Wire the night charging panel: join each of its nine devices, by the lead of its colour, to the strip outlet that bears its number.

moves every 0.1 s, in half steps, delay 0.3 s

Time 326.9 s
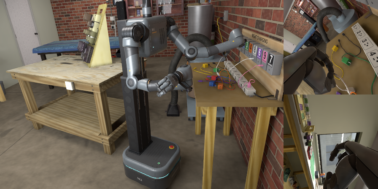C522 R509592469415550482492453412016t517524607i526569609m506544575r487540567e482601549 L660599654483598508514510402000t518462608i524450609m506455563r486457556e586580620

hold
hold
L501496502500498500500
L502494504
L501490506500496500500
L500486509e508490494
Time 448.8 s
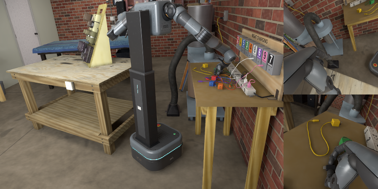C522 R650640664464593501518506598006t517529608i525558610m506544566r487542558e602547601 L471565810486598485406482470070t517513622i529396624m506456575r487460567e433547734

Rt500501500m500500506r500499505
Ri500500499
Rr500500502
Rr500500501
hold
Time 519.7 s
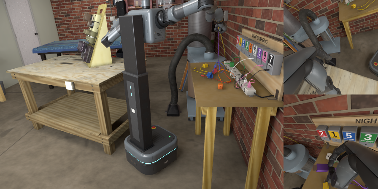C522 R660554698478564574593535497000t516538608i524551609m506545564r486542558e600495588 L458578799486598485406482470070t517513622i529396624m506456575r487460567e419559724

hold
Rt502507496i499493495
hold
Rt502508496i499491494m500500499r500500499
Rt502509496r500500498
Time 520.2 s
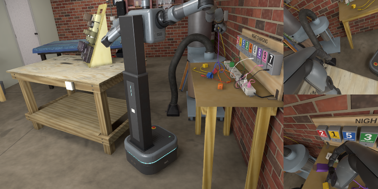C522 R660554698478564574593535497000t516538608i524551609m506544568r487542561e599495588 L458578799486598485406482470070t517513622i529396624m506456575r487460567e419559724

hold
R500500500t503510495i499490493m500500498
hold
Rt503511494i499489492r500501499
hold
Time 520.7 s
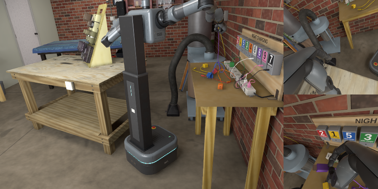C522 R660555698478564574593535497000t516538608i524551609m506544567r487542559e599495588 L458578799486598485406482470070t517513622i529396624m506456575r487460567e419559724

R499498498t503513493i499488491m500501498r500501498
R497494495
R495486489
R494476483
R494470478
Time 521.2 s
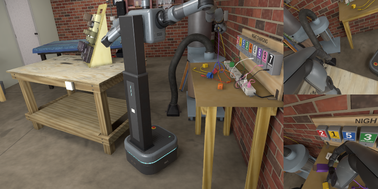C522 R660554697478564574593535497000t516538608i524550609m506545565r486543558e599495588 L458578799486598485406482470070t517513622i529396624m506456575r487460567e419559724

R492468475
R490468476
R491468478
R492470475
R492468475
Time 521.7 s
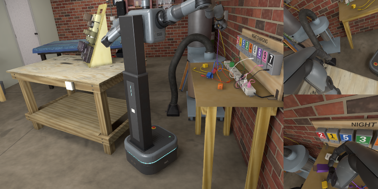C522 R658548692478564574593535497000t516538608i524551609m506545564r486543557e594493584 L458578799486598485406482470070t517513622i529396624m506456575r487460567e419559724

R493466477
R491468478
R490470476
R493468477e475504485
R492474479e481508489
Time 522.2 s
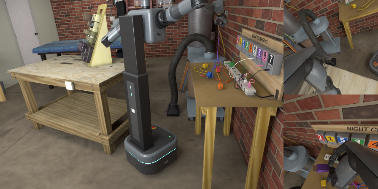C522 R656539685478564574593535497000t515538608i524551609m506545564r486543557e587491580 L458578799486598485406482470070t517513622i529396624m506456575r487460567e419559724

R496480487
R498488492
hold
hold
hold
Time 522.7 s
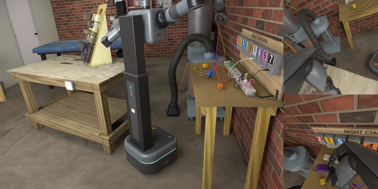C522 R654532680478564574593535498000t515538607i524551609m506545564r486543557e581492577 L458577799486598485406482470070t517513622i529396624m506456575r487460567e419560724

hold
hold
hold
hold
hold
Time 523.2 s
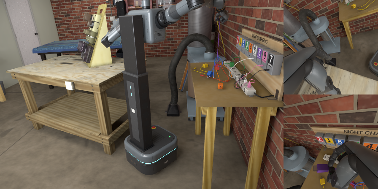C522 R654532680477564574593536498000t515538607i524551609m506545564r486543557e581492577 L458578799486598485406482470070t517513622i529396624m506456575r487460567e419560724

hold
hold
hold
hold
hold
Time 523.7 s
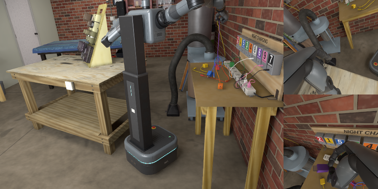C522 R654532680477564574593536498000t515538607i524551609m506545564r486543557e581492577 L458578799486598485406482470070t517513622i529396624m506456575r487460567e419560724

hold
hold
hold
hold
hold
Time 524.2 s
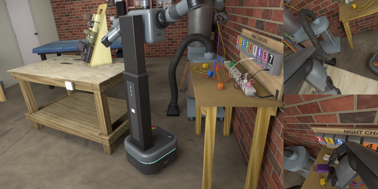C522 R654532680477564574593536498000t515538607i524551609m506545564r486543557e581492577 L458578799486598485406482470070t517513622i529396624m506456575r487460567e419560724

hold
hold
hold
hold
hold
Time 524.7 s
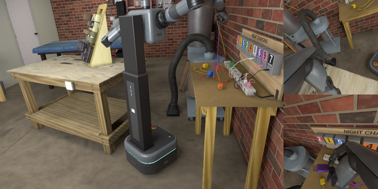C522 R654532680477564574593536498000t515538607i524551609m506545564r486543557e581492577 L458578799486598485406482470070t517513622i529396624m506456575r487460567e419560724

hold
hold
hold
R500504500
R500510500
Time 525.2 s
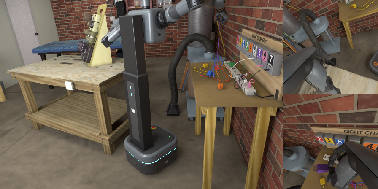C522 R654532680477564574593536498000t515538607i524551609m506545564r486543557e581492577 L458578799486598485406482470070t517513622i529396624m506456575r487460567e419560724

R499520498
R500526496
R503528488500502500500
R504526476
R507520463
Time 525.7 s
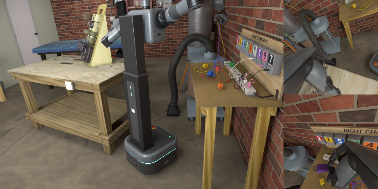C522 R654535680477564573593536498000t515538607i524551609m506545564r486543557e581492577 L458578799486598485406482470070t517513622i529396624m506456575r487460567e419560724

R510518455
R510518451
R510518451
R510518453t503508496i499491494m500500499r500500499
R510518453t503505498i500494496
